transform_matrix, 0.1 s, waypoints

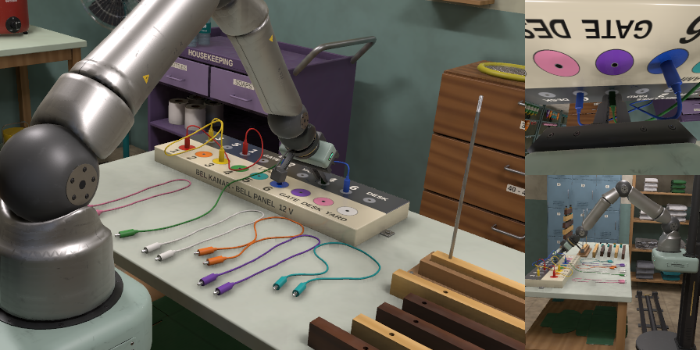R 746 104 63, 69 7 -72, -10 99 0, 11. Camera -323 -643 573, 70 60 -37, 67 -74 6
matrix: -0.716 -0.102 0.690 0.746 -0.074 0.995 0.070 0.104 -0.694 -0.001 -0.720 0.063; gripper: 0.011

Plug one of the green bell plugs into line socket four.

matrix: -0.737 -0.101 0.668 0.746 -0.077 0.995 0.065 0.104 -0.671 -0.004 -0.742 0.064; gripper: 0.000
